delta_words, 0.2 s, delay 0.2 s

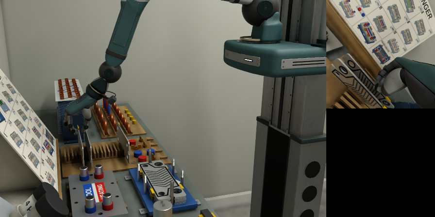R -292 420 1172, -6 98 21, -96 0 -28, 11, tips 15 34 124, 21 60 126, 5 59 125. Base. Camera 526, 0 28 96, 100 0 0

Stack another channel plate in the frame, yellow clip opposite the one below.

R right 1 down 10 near 2 tipleft 1 close 1t500500500i500500500m500500500
